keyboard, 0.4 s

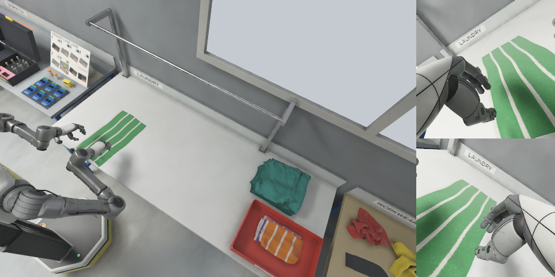R -551 1360 720, 0 98 20, 50 -17 85, 37, tips 14 24 134, 25 77 135, 7 77 135, -11 78 131. L -722 1361 822, 18 98 9, -51 17 -84, 38, tips 14 -24 134, 25 -78 135, 6 -78 135, -12 -79 131. Base. Camera 1461, 9 84 53, 99 -11 0

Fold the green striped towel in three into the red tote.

R> d23 f5 w42 k3 z5 thumb 0 -1 -1 index 0 2 -1 middle 0 3 1 ring -1 2 0 L> d26 f4 w41 k1 j3 z6 thumb 0 3 0 index 0 -3 0 middle 0 -3 0 ring 1 -2 0
